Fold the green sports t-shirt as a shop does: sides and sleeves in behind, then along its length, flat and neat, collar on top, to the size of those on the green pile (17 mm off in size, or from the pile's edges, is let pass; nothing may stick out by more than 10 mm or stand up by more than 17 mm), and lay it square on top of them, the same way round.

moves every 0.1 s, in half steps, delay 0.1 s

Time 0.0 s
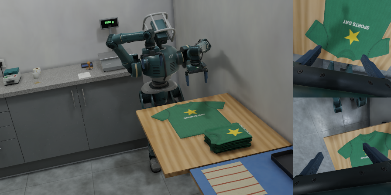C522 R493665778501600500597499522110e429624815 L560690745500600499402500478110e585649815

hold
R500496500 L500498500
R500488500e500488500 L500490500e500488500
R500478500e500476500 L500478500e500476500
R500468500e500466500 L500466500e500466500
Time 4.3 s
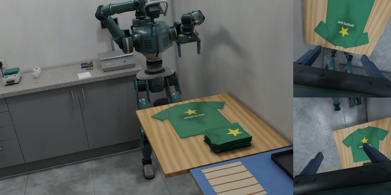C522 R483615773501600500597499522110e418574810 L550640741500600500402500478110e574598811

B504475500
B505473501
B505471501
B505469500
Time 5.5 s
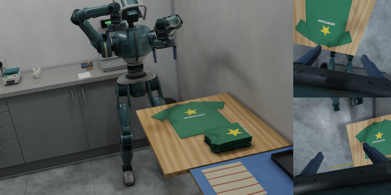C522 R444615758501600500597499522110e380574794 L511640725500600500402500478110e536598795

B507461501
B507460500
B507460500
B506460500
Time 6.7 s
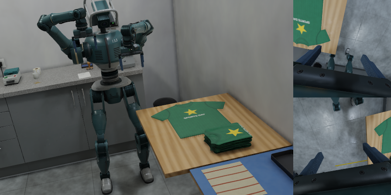C522 R396615738501600500597499523110e332574774 L463640705500600500402500478110e487598775

B506466500
B506467500
B505468500
B505470500
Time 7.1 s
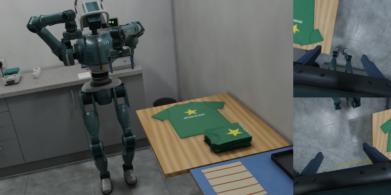C522 R382615732501600500597499523110e317574768 L449640699500600500403500478110e473598770

B505471500
B504473500
B504475500
B504476500
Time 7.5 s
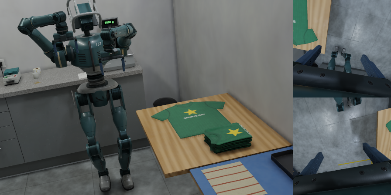C522 R369615727501600500597499523110e305574763 L437640694500600500403500478110e461598765

B504478500
B503481501
B503483501
B503485500
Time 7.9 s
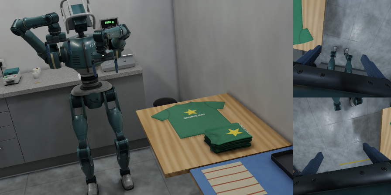C522 R360615723501600500597499523110e296574759 L428640690500600500403500478110e452598761

B502487500
B501489500
B501492500
B501494500
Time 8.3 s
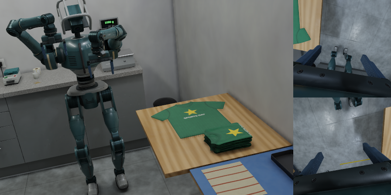C522 R355615721501600500597499523110e291574757 L422640688500600500403500478110e447598759

hold
B501498500
B501498502
B502496506
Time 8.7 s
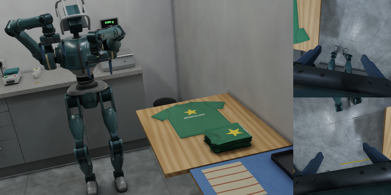C522 R353615720501600500597499523110e289574756 L421640688500600500403500478110e445598758

B504494510
B507491515
B508489519
B510486524
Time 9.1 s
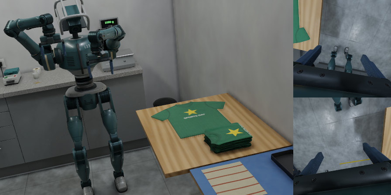C522 R354615718501600500597499526110e289574752 L423640687500600499403500475110e445598758

B512484528
B513482532
B515480535
B516477538
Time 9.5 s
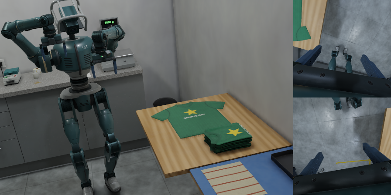C522 R358615710501600500594499534110e290574739 L428640686500600499406500467110e445598758

B518475542
B520474546
B521472549
B522470552
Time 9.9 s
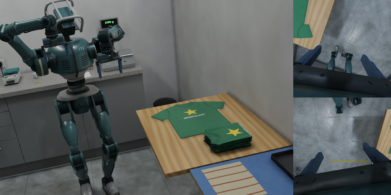C522 R364615700501600500589499545110e293574720 L437640684500600499411500455110e444598759

B523469554
B525468557
B526466559
B527465561
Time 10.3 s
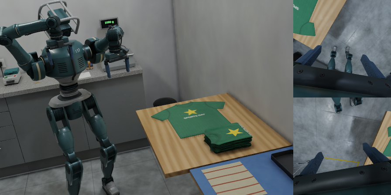C522 R373615688500600500580499559110e300574696 L448640685500600499419500441110e443598759

B527464563
B528464564
B529463565
B529463566
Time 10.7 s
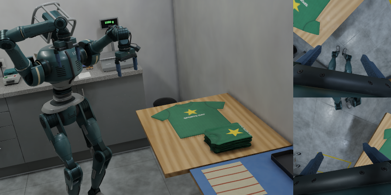C522 R387615676500600501568499574110e314574670 L461640687500600499432500427110e442598759

B529462567
B529462566
B529462567
B529462567
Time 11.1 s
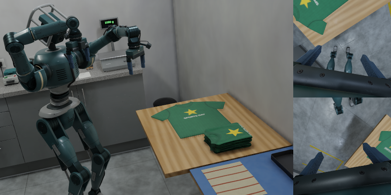C522 R404615666500600501551499586110e333574646 L474640692500600499448500414110e441598759

B529462566
B529463565
B528464564
B528465563
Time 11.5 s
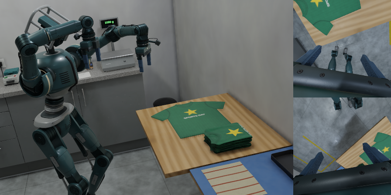C522 R422615660500600501533499594110e357574626 L486640700500600500467500406110e439598758

B527465561
B525466558
B524468556
B523469554
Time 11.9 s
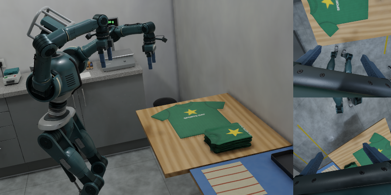C522 R440615658500600501515499599110e383574612 L495640709500600500485500401110e439598758

B522471552
B521472549
B520474545
B518476542
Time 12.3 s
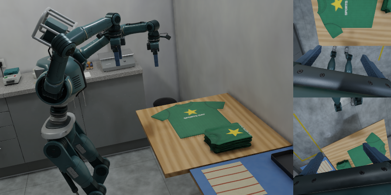C522 R455615660500600501499499600110e406574605 L502640718500600500501500400110e438598757

B516478538
B514480534
B513482531
B511484527
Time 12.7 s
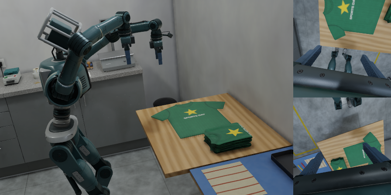C522 R466615662500600501487499599110e424574602 L505640726500600500513500401110e437598757

B510487523
B508489519
B506491514
B504494510
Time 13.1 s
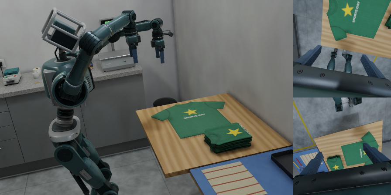C522 R474615664500600501479499598110e437574600 L507640731500600500521500402110e437598756

B502497506
hold
hold
hold
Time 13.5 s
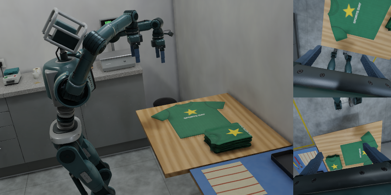C522 R475615665500600501478499597110e438574601 L508640732500600500522500402110e437598756

hold
hold
hold
B505500500
B517500500
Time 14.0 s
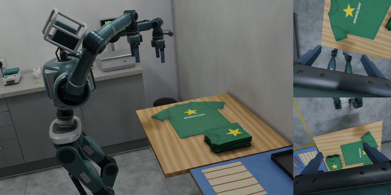C522 R475615665500600501478499597110e438574600 L507640732500600500522500402110e437598756

B531500500
B543500500
B552500500
B558500500
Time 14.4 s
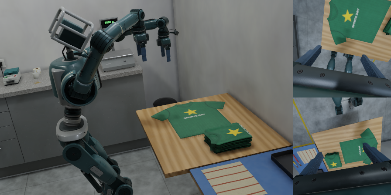C522 R486615667500600501478499597110e449574603 L519640734501600500522500402110e449598759

B561500500
B560500500
B556500500
B548500500
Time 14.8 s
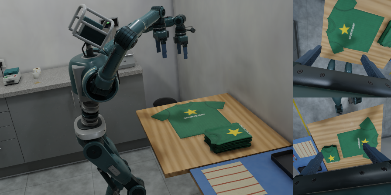C522 R512615673500600501478499597110e475574609 L545640740500600500522500402110e474598765

B538500500
B526500500
B512500500
hold
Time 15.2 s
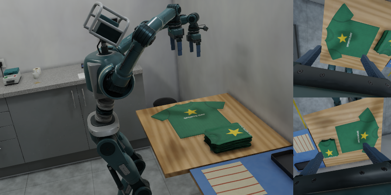C522 R530615677499600500478499597110e492574613 L562640744500600500522500402110e491599769

hold
hold
hold
hold
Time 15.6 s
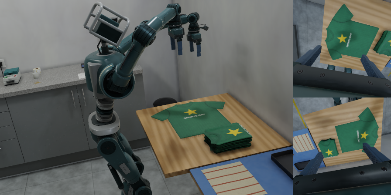C522 R529615677500600501478499597110e493574613 L562640744501600500522500402110e492598769

hold
hold
hold
R502504500500502500500 L500504502500502500500
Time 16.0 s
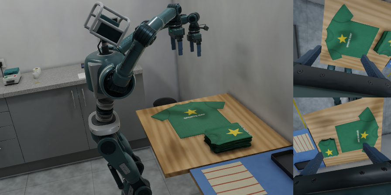C522 R529615677500600501478499597110e493574613 L562640744501600500522500402110e492598769

R504510500500504500500 L500508502500504500500
R508518500500506500500 L500514504500506500500
R514524499500508500495 L500518504500510500495
R518532501500512500500 L502526508500512500500
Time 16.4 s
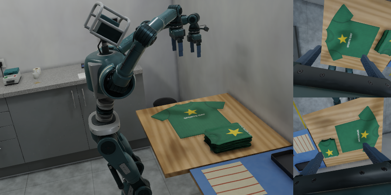C522 R530617677500600501480499598110e493574613 L562642745500600500519500402110e492599770

R520540501500516500497e524520495 L503532510500516500496
R522548501500518500500e528524495 L501536510500518500500
R526554499500520500496e520518499 L501540510500520500496
R530560498500524500500e518514503 L501546514500522500500
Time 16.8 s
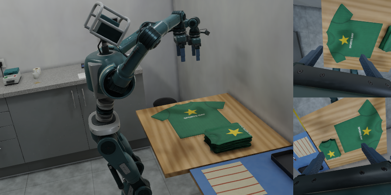C522 R535626677500600500492500600102e498578612 L563648746500600500508500400102e492602773

R530564500500526500495 L501550516500526500495
R534570500500526500500e532528500 L503556516500528500500
R536572498500528500495e536534500 L503558516500528500495
R538576498500530498500e532534504 L503560518500530500500
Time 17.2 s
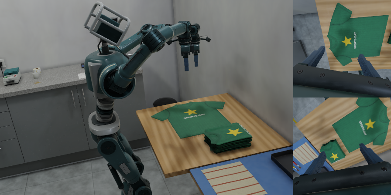C522 R541640677499600500511500599093e503582613 L563659750501600500489500401093e492606778

R538578500500532498495e536542504 L501562520500530500495
R540582502500532500500 L501564520500532500500
R542584500502532500494 L501566520500532500495
R542586500500532498500e536552508 L503568518500534500500e505530510
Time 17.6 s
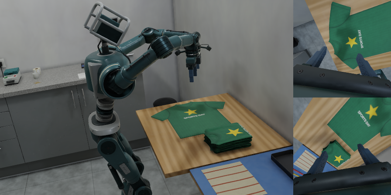C522 R551659677499600500537500593079e513593615 L563675754500600500463500407079e493615783

R542586498500534498495e538560508 L501568518500534500494
R544588498500534500500 L503566520500534500500
R544586500500534500495 L501568522500532500495
R542586500500534498500e529552520 L501568520500532500500
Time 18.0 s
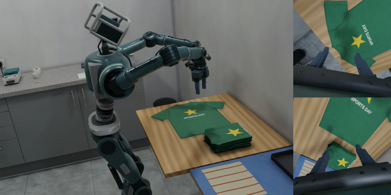C522 R560676676500600500557500582072e519602617 L564688758500600500443500418072e494621784

R540584500500532498495e527560517 L501566518500534500495
R540584500502532500500 L503564518500534500500
R540582498500532500495 L503564520502532500496
R538576500500530498500 L501560518500530500500
